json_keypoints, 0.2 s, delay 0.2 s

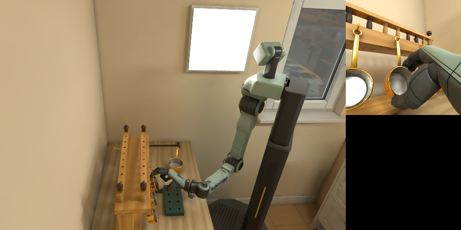R 433 475 115, 77 49 -41, 60 -33 73, 69, tips 18 11 149, 30 100 150, 8 99 150, -13 52 67. Base. Camera -58 1352 1147, 36 -78 -51, -89 -45 5
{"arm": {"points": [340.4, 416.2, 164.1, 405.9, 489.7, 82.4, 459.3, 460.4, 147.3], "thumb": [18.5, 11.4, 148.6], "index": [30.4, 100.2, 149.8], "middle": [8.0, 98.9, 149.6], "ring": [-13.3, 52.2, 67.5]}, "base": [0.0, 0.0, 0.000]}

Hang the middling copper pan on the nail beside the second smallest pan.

{"arm": {"points": [340.6, 415.6, 161.8, 405.5, 489.6, 79.3, 460.2, 459.4, 145.9], "thumb": [18.4, 10.2, 148.6], "index": [30.5, 101.2, 149.8], "middle": [7.9, 99.9, 149.6], "ring": [-13.3, 52.3, 67.5]}}
